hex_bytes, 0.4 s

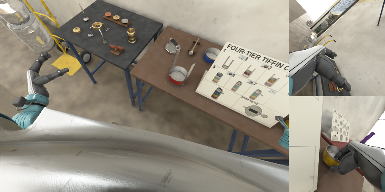R 739 657 130, 33 90 29, 94 -34 -2, 18, tips 15 30 124, 21 63 125, 4 63 125. L -332 374 321, 61 -8 79, 79 2 -61, 96, tips 15 12 123, 21 -106 124, 4 -106 125. Base. Camera 690, 0 90 44, 100 0 0

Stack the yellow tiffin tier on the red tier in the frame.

7FE8057FA800800800EA37FE8418008007BF8008007BF800800800800800800800000800800800800800800800800800800800800
